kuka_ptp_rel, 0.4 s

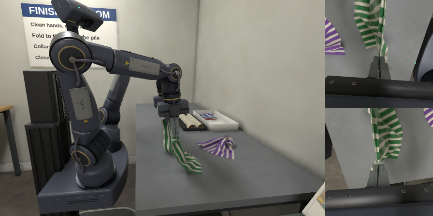R joints 23 0 42 107 -23 74 -66, 374 -200 162, 12 -1 -99, 99 -1 12, 2. L joints -39 28 15 89 -25 77 -31, 373 -49 162, 12 1 -99, -99 0 -12, 2. Torso joints 368. Base. Camera 228 -818 401, 15 96 -22, 99 -15 1

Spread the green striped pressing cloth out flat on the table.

R: PTP_REL {A1 -1.15, A2 2.47, A3 0.39, A4 -7.80, A5 -1.45, A6 4.62, A7 -0.85}
R: GRIP(3.6)
L: PTP_REL {A1 -0.48, A2 1.63, A3 -0.34, A4 -8.14, A5 -1.17, A6 5.05, A7 -2.30}
L: GRIP(3.4)
